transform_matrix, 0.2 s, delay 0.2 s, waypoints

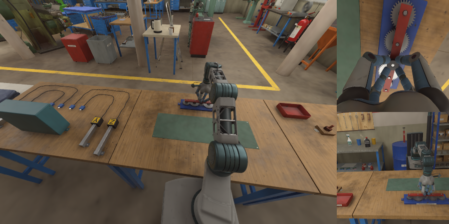R 742 -47 74, 0 0 -100, 81 -59 0, 25, tips 0 -22 156, 22 0 157, 0 22 157, -22 0 157. Base. Camera 19 169 696, 67 5 -74, 7 -100 0
matrix: 0.591 0.806 -0.002 0.742 0.806 -0.591 -0.002 -0.047 -0.003 0.000 -1.000 0.074; gripper: 0.025; thumb: 0.000 -0.022 0.156; index: 0.022 0.000 0.157; middle: 0.000 0.022 0.157; ring: -0.022 0.000 0.157
base: 0.000 0.000 0.000

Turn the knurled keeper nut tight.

matrix: 1.000 0.027 0.001 0.743 0.027 -1.000 -0.005 -0.047 0.001 0.005 -1.000 0.075; gripper: 0.011; thumb: 0.000 -0.008 0.149; index: -0.002 0.000 0.144; middle: 0.000 -0.002 0.144; ring: 0.001 0.000 0.145
